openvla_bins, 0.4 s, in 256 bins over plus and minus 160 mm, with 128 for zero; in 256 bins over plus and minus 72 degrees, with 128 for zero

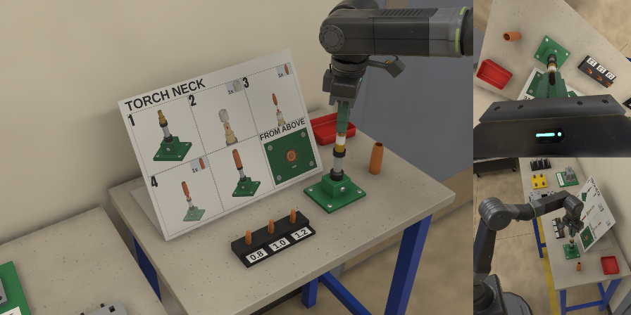R 217 -68 1029, 3 80 59, -34 57 -75, 10. Camera 1574, -3 -80 -60

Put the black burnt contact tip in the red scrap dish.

128 128 128 127 89 99 1
